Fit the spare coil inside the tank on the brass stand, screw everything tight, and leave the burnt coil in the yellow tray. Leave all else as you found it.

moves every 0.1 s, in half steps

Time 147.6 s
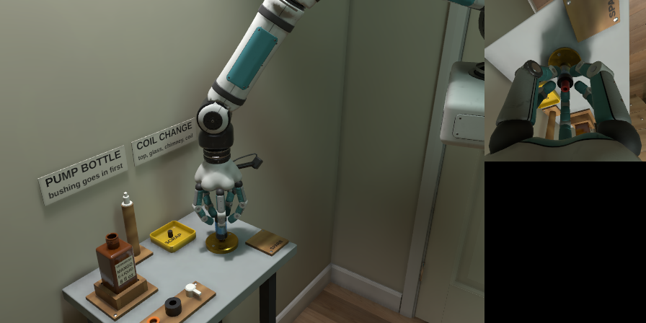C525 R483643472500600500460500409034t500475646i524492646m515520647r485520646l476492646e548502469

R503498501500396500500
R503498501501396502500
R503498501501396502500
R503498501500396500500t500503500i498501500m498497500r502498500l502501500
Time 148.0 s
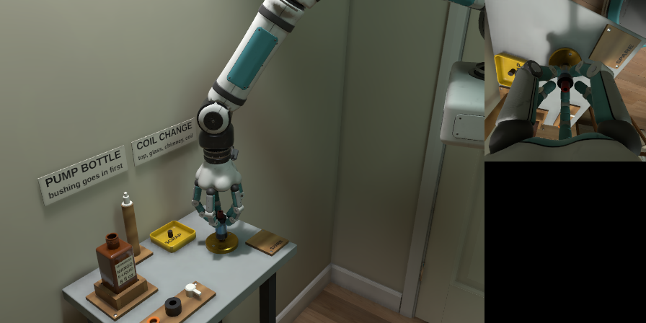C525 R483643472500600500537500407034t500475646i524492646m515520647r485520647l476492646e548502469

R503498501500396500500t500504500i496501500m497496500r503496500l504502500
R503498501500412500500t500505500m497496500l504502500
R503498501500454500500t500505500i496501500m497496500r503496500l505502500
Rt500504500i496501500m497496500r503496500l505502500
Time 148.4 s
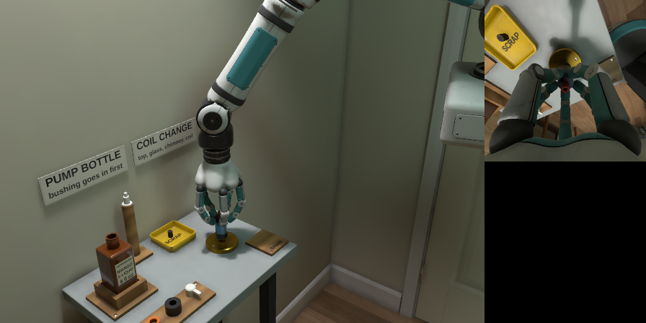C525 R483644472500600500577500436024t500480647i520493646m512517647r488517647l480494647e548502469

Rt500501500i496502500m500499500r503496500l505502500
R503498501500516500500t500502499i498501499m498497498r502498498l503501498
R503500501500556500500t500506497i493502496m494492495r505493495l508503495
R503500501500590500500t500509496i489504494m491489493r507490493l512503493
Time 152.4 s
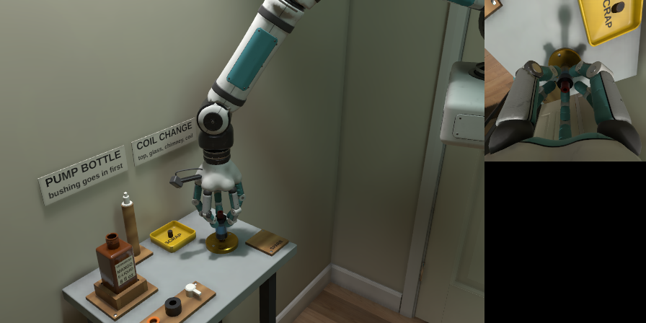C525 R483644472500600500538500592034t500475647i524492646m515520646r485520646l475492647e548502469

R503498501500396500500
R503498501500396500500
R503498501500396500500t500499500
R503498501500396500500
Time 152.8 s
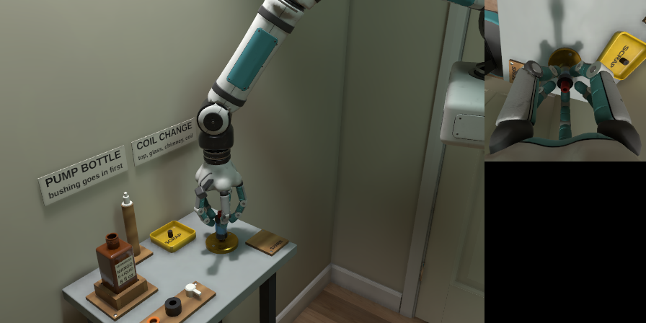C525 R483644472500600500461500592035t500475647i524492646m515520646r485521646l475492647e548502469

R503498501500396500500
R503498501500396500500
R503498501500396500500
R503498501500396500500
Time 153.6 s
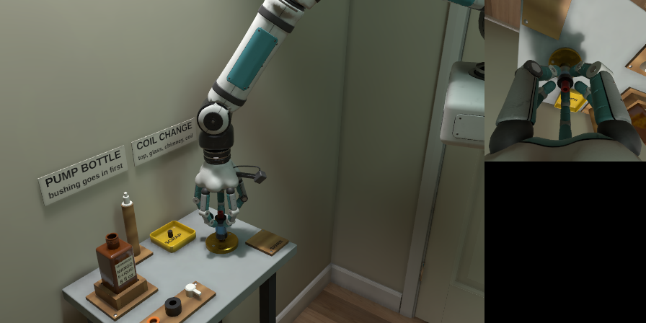C525 R483644472500600500409500459035t500474647i524492646m515520646r485521646l475492647e548502469

R503498501500396500500
R503498501500396500500
R503498501500396500500
R503498501500396500500
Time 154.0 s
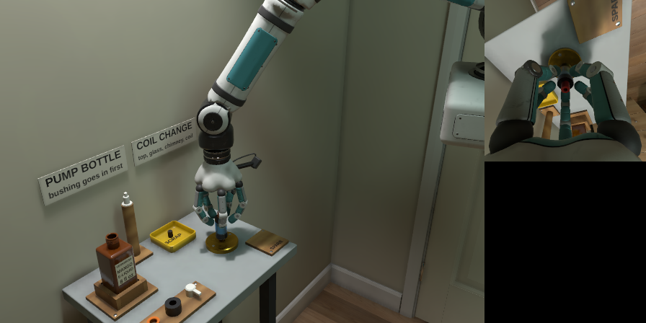C525 R483644472500600500465500406035t500474647i524492646m515520646r485521646l475492647e548502469

R503498501500396500500
R503498501500396500500
R503498501501396502500
R502496499501396502500
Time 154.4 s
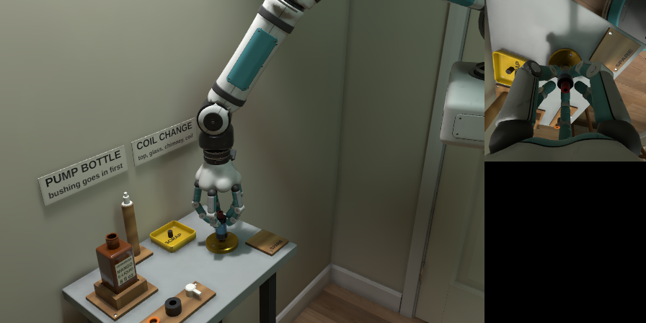C525 R483644472500600500542500409035t500474647i524492646m515520646r485521646l475492647e548502469

R502496499500396500500t500501500m501501501l501501500
R503498501500396500500t500504500i497501500m499498501r502497500l504502500
R503498503500396500500t500505500i496502500m498497500r502496500l505502500
R503498501500418500500t500505500i495502500m497495500r503496500l506502500
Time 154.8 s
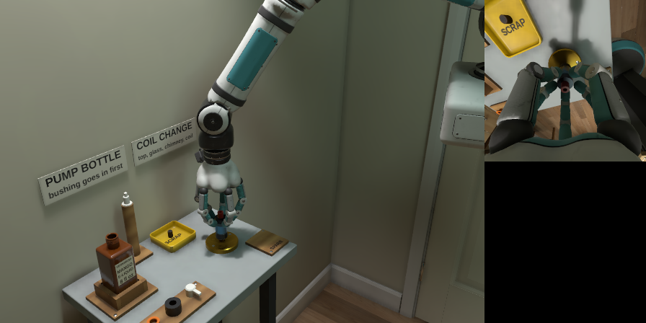C525 R483644472500600500593500464029t500478647i521493647m514519647r487518647l479493647e548502469

R503498501500462500500t500505500i495502500m497495500r503496500l506502500
R503498501t500505500i495501500m497496500r503496500l506502500
Rt500501500i499500500m496495500r500500499l501500499
R503498501498524501500t500504498i495501497m497496497r503495497l506502496
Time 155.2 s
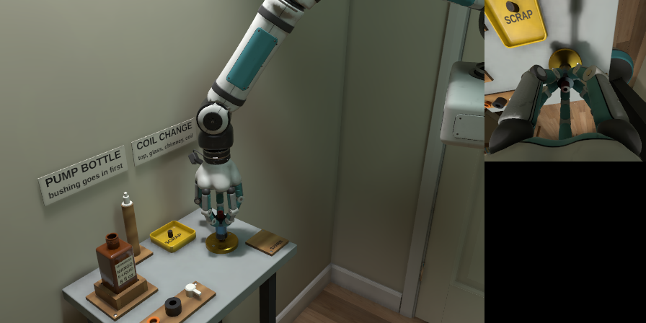C525 R483644472500600500596500471024t500480648i519494647m512516648r487517647l481494648e548502469

R503500501498564501500t500508496i489503494m493491494r507490494l512504493
R503498501500594500500t500509495i488504494m493491493r508490494l513504493
R503498501500604500500t500509495i488505494m492490493r508489494l514504493
R503498501500604500500t500510494i486506492m491488491r509487492l516504491
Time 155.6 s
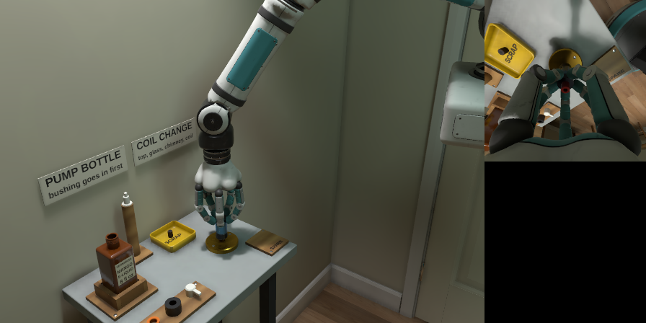C525 R483644472500600500555500416022t500482646i518494646m512515647r488516646l482495647e548502469

R503496501500604500500t500511494m490488491l517504491
R503496501500604500500
R503496501500604500500t500510495l517503491
R502496499500604500500
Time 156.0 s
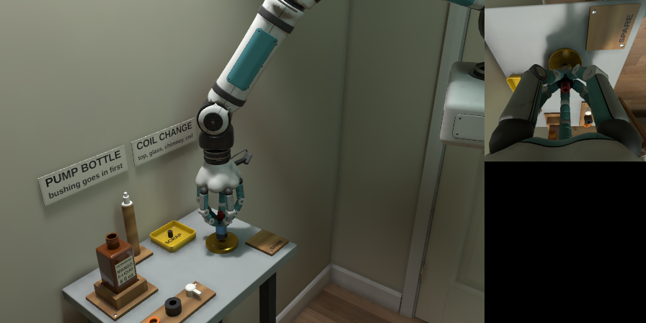C525 R483644472500600500479500402022t500482646i518494646m511515646r488516646l483495647e548502469

R502496499500604500500
R503496501500606500500
R503496501500606500500
R503496501500604500500
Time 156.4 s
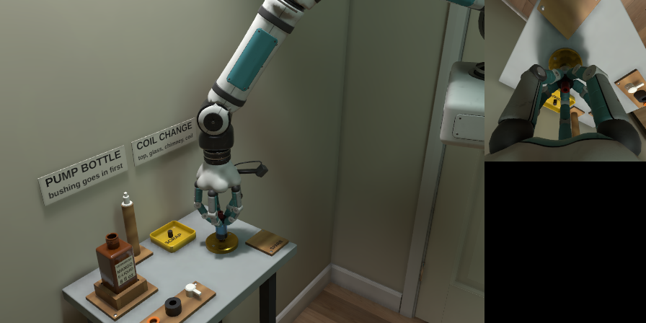C525 R483644472500600500415500447022t500482646i518494646m511515646r488516646l483495647e548502469

R503496501500604500500i486507492
R501496502498604501500
R501498502498604501500
R501496502500604500500
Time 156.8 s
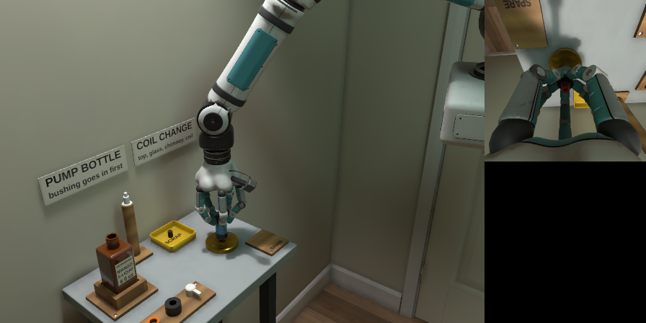C525 R483644472500600500403500523022t500482646i518494646m511515646r488515646l483495647e548502469

R501496502500604500500
R503498501500604500500
R503496501500604500500
R501496502500604500500
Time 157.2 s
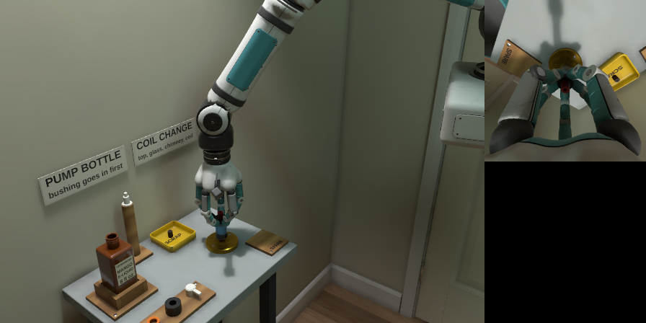C525 R483644472500600500448500585022t500482646i518494646m511515646r488515646l483495647e548502469

R501496502501604502500
R503496501501604502500
R503498501500606500500
R503498501500606500500
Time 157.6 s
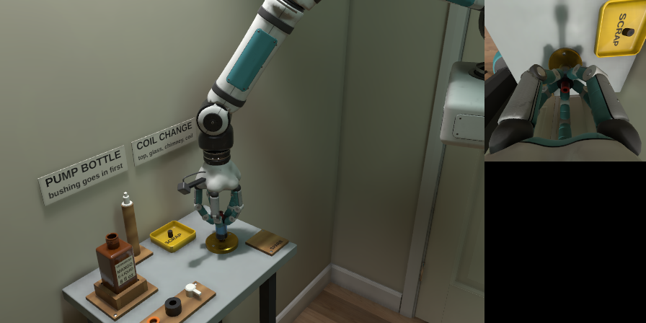C525 R483644472500600500525500597022t500482646i518494646m511515646r488515646l483494647e548502469

R503496501500604500500
R503496501500604500500
R503498501500604500500t500507496i491505495m493493495r507492495l511502495
R503498501501604502500t500502499i498501499m498498499r502498499l503500499
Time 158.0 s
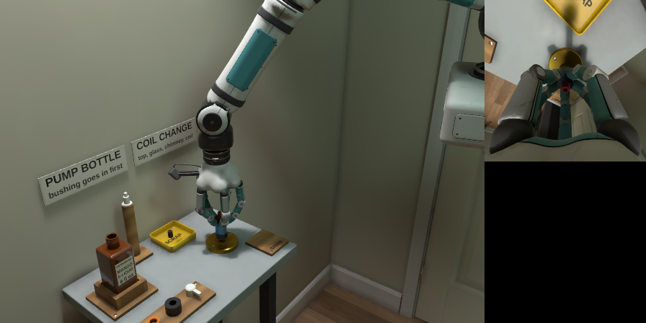C525 R483644472500600500587500550022t500482646i518494646m511515646r488516646l482494647e548502469

R503496501501594502500t500499500i501500500m501500500r499500500l499500500
R503498501500556500500m501500500
Rt500499500m500501500r499500500
R503498501500502500500i501500499m500501499r499501499l500499499
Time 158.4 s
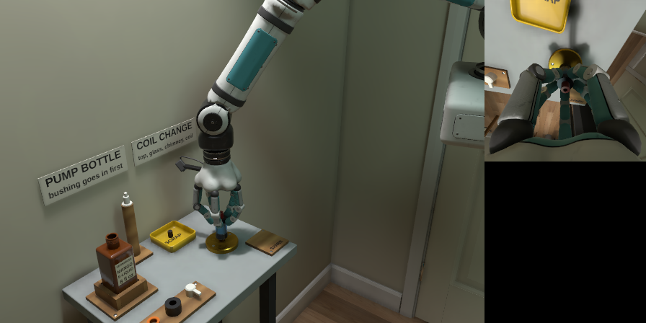C525 R483644472500600500598500517026t500480647i519493647m513516647r487517647l481495647e548502469

Rt500496499i504499499m502503499r498503499l497498499
R503498501500492500500t500495500i506499500m503504500r497505500l494497500
R503498501500458500500i505499500m502504500r498503500l495498500
R503498501500420500500i502500500r500501500l497499500
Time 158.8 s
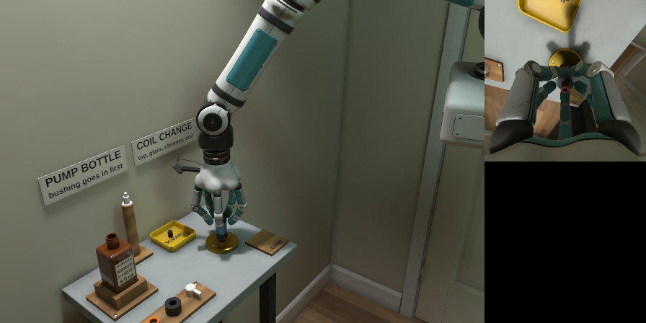C525 R483644472500600500592500539035t500475647i524492646m515520646r484521646l476492647e548502469

R503498501500402500500m500501500r501500500
R503498501500400500500
R503496501498400501500
R503496501498400501500
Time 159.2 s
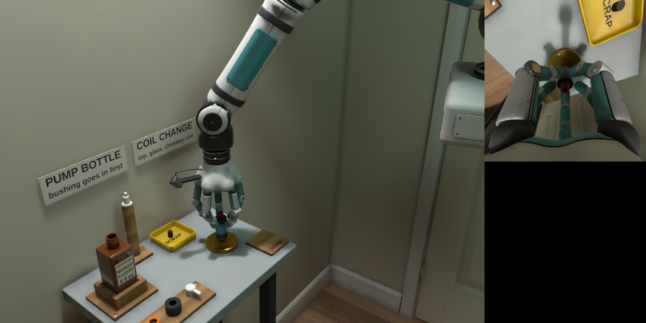C525 R483644472500600500540500592035t500475647i524492646m515521646r485521646l475492646e548502469

R503498501500400500500
R503498501501400502500
R503498501500400500500
R503498501500400500500
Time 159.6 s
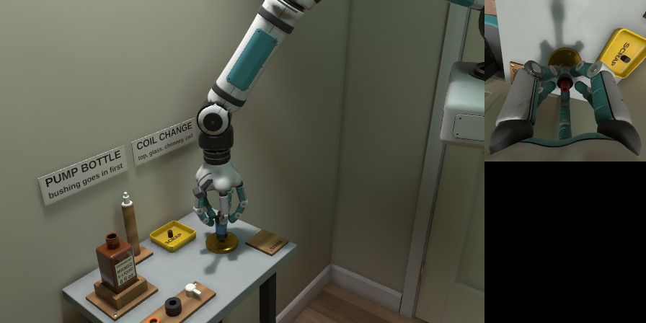C525 R483644472500600500465500594035t500475647i524492646m515521646r485521646l475492646e548502469

R503498501500398500500
R503496501500398500500
R503496501500400500500
R503498501500400500500
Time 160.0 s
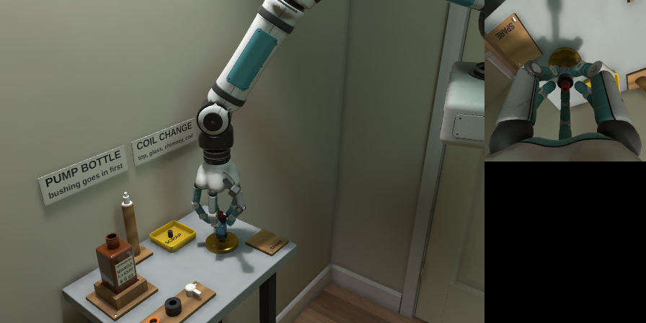C525 R483644472500600500410500543035t500475647i524492646m515521646r485521646l475492646e548502469

R503498501500400500500
R503498501500400500500
R503498501500400500500
R502498499500400500500
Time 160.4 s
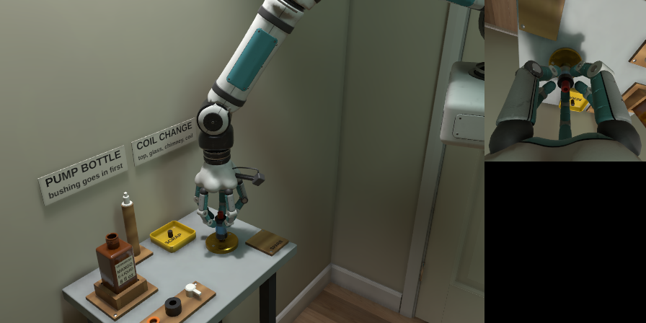C525 R483644472500600500405500469035t500475647i524492646m515521646r485521646l475492646e548502469

R502498499500400500500
R503498501500400500500
R503498501500400500500
R503498501500400500500t500502499m499499500r501499500l501500500
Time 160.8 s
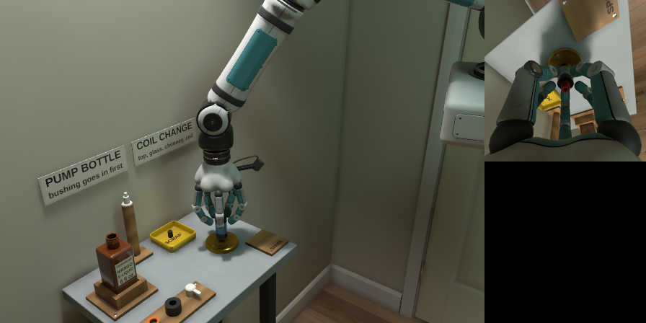C525 R483644472500600500453500412035t500475647i524492646m515521646r485520646l475492646e548502469

R503498501500398500500t500506499i496501500m498496500r503496500l504501500
R503496501500406500500t500505500
R503496501500442500500t500504500m497496500r503496500l505502500
Rt500504500i496501500m497496500r503496500l505502500
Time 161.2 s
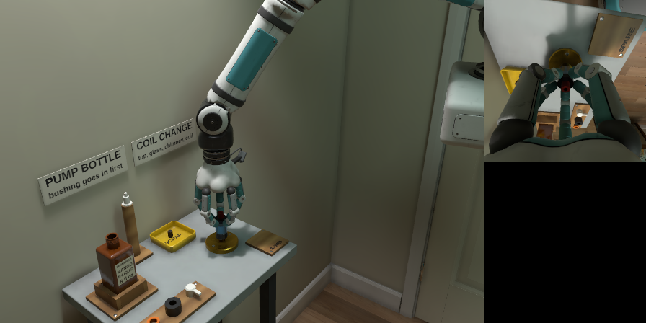C525 R483644472500600500506500400025t500480646i521493646m513517647r488517647l480493647e548502469

Rt500505500i496501500m497497500r503496500l505502500
R503498501498508501500t500499500m500501500r500500499l503501500
R503500501498542501500t500504498i495502498m496495497r504495497l506502497
R503500501500580500500t500510494i487504493m491488492r509488492l514504492
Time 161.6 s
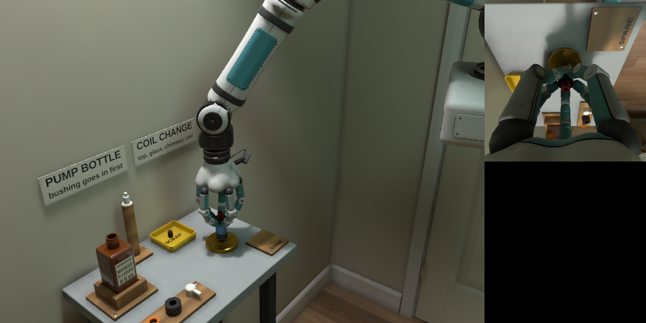C525 R483644472500600500484500401023t500481647i519494647m512516647r489516647l482495647e548502469

R503498501500598500500t500516491i480507487m486482487r513481487l521506486
R503498501500602500500i479507486m486482486r513481486l522506486
R503498501500602500500r513482487l521505487
R503496501500600500500i480507488m486483487
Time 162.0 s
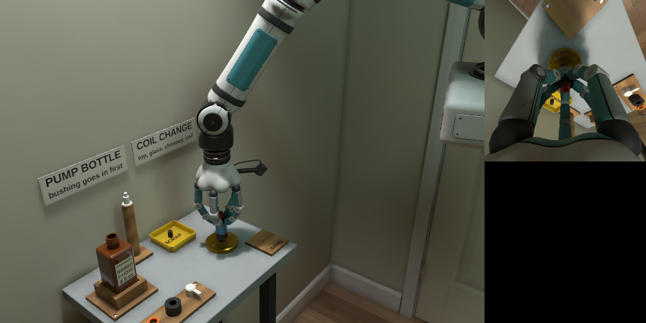C525 R483644472500600500420500440020t500482646i518494646m512514646r489514646l482495646e548502469

R503496501500600500500
R503496501500602500500
R503496501500602500500
R502496499500602500500
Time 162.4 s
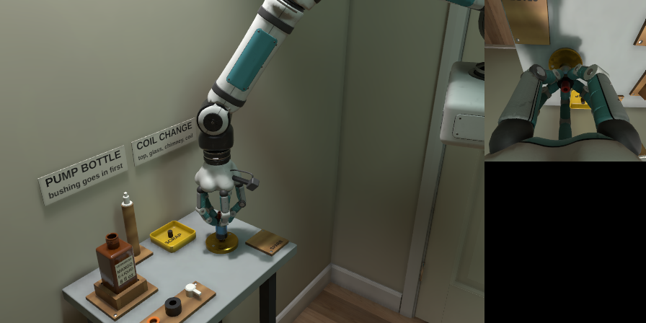C525 R483644472500600500401500513020t500482646i518494646m512514646r489514646l482495646e548502469

R502498499500602500500
R503498501500600500500
R503496501500600500500l521503487
R503496501501602502500
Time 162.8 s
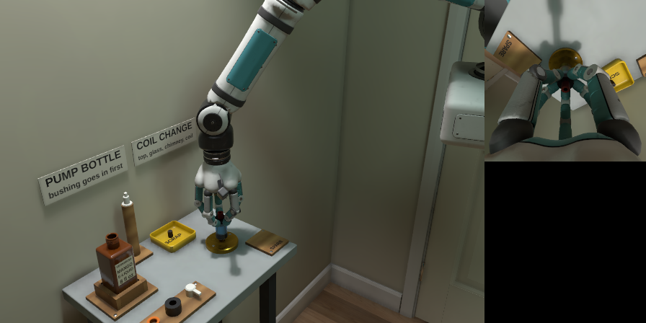C525 R483644472500600500438500578020t500482646i518494646m513514646r490515646l482496646e548502469

R501498502501602502500m484485487l522502487
R500498500498602501500
R500496500498602501500
R501496502500602500500
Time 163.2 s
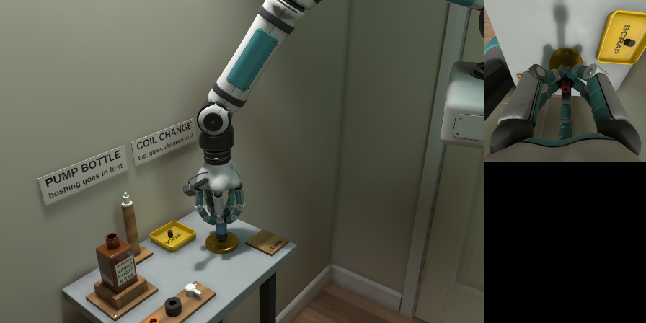C525 R483644472500600500510500600020t500482646i518493646m514513646r492515646l482496646e548502469

R501498502500602500500i481509487m482486487r509481488l522500487
R501498502501602502500
R501496502501596502500i481511487m480488487
R501496502500560500500
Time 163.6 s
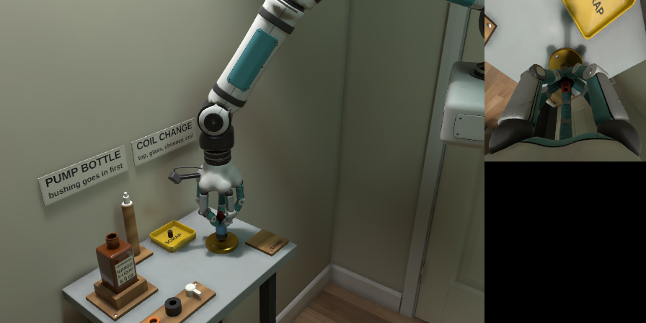C525 R483644472500600500572500570021t500482646i518492646m514513646r492516646l483496646e548502469

R501498502500522500500i482511488m479488487r507480488l522499487
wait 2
R502496504500502500500t500512494i486508492m486488491r505484492l516501492
Rt500504498i495503497m494497497r502494497l505501497
Rt500499500i501500500m500501500r500501500l500501500
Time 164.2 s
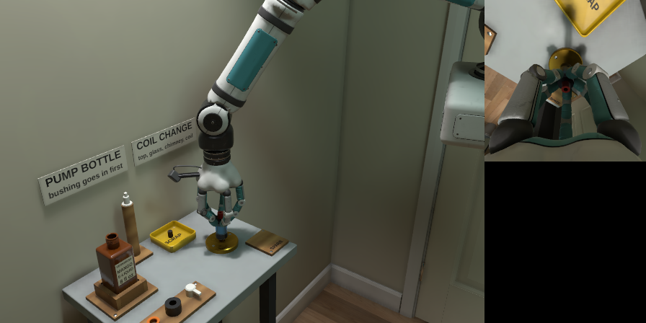C525 R483644472500600500574500567022t500481646i518491646m515513646r492517646l483494646e548502469

Rl499500500
Rm500501500r499500500
Rt500500499i501500499r499500499l500499499
R503498501t500498499i503499500m501503500r498502499l499499499
Rt500493499i507499500m503506500r494505499l494497499
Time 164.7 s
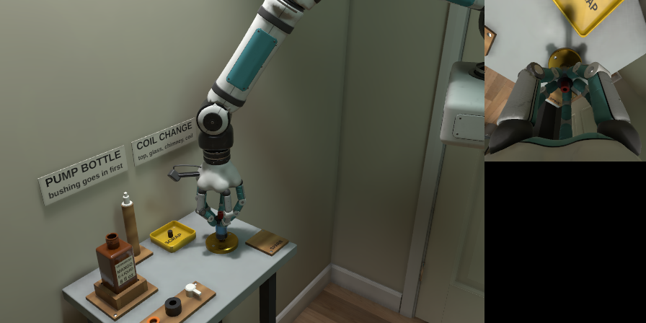C525 R483644472500600500575500566028t500478646i520491645m516515646r490519646l480493646e548502469

Rt500497500i503501501m499503500r497501500l497499500
R503490501t500496501i504500501m500504501r496502501l496499501
R503480501t500498501i504500501m500504500r497502501l497499501
R503468501t500494500i508498500m503507500r495505500l494498500
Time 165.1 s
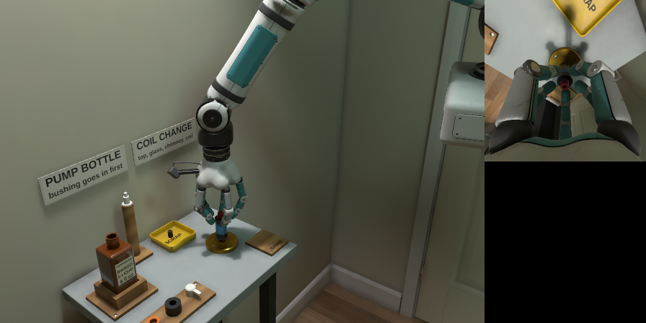C525 R483642472500600500575500566037t500473647i526491646m516520646r485522646l475491646e548501469

R504458500t500499500i503500500m500503500r498501500l498500500
R506448499500500504500t500497500i504499500m502504500r497502500l496499500
R511440500499500509500
R522438501500500511500t500494500i506498500m503505500r497504500l494498500
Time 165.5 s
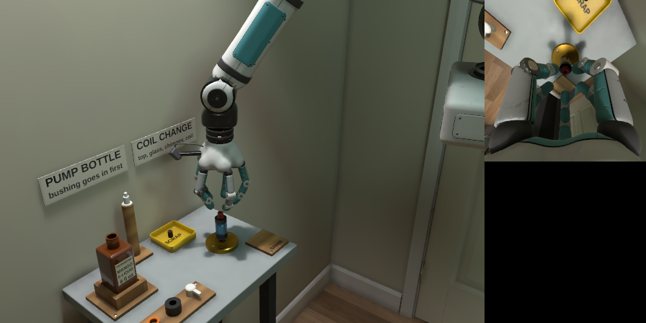C525 R484630472496600500575503566045t500470647i530490646m518525646r482524646l471490646e553491469

R533442501500500511500t500498500i502500500m501501500r499501500l499500500
R545452498500500511500t500496500i504499500m502503500r498504500l496499500
R553460497500500511500t500498500r499502500l498500500
R556466498500500511500t500495500i505498500m503504500r497505500l495498500
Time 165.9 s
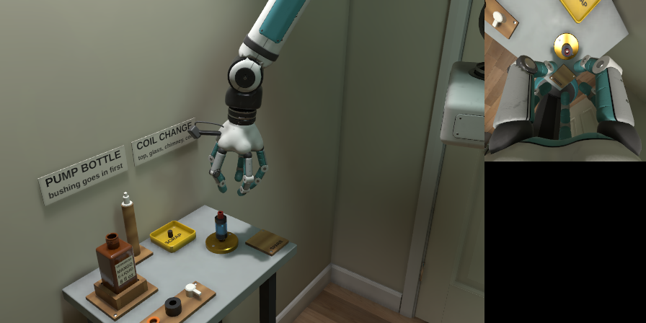C525 R494620472487599500574510566053t500465647i534489646m520528646r480528646l467490646e562478468

R556470498500500511500t500499500i502499500m501502500r499502500l498499500
R550474500502500510500t500496500i504499500m503504500r497504500l496499500
R543478499502500510500t500498500i502500500m501502500r499501500l498499500
R532484499499500509500t500495500i505499500m503504500r497504500l495499500
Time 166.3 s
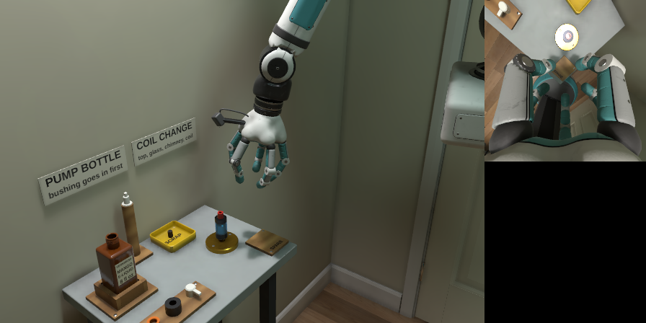C525 R504615471479598501573515567061t500461647i538488646m523531646r478531646l464488646e571469468

R524488500499500509500t500493500i507498500m504506500r496506500l493498500
R513494501501500506500t500490500i509497500m506508500r494508500l491497500
Rt500489500i510496500m507509500r493509500l489496500
Rt500489500i511496500m507509500r493509500l489496500
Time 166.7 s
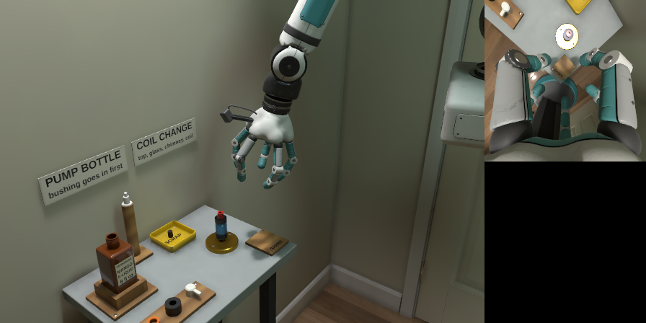C525 R506614471475597501572518567083t500450647i548484646m529540647r471540646l453485646e574466468

Rt500489500i511496500m507509500r493510500l489496500
Rt500490500i511497500m506509500r493509500l489497500
Ri507498500
Ri503499500
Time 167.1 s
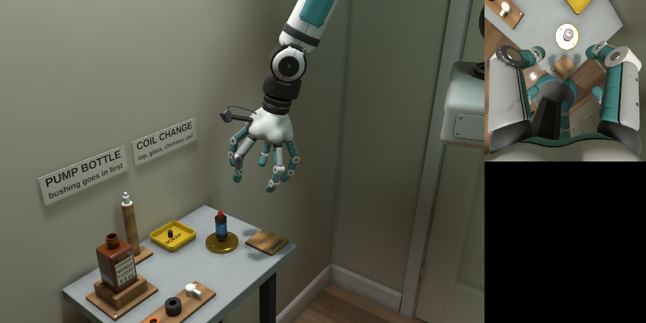C525 R506614471475597501573517567106t500439647i559481647m536549647r464549647l442481647e574466468

hold
hold
hold
hold
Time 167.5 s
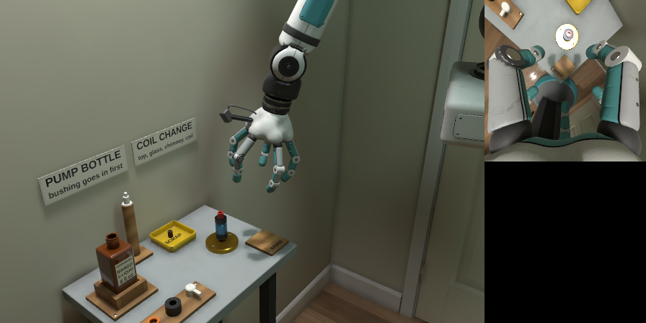C525 R505614471475597501573517567107t500438647i559481647m536550647r464550646l441481646e574466468

hold
hold
hold
hold
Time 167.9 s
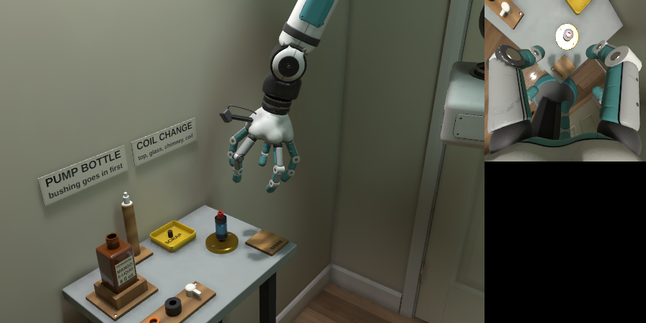C525 R505614471475597501573517567107t500438647i559481647m536550647r464550646l441481646e574466468

done
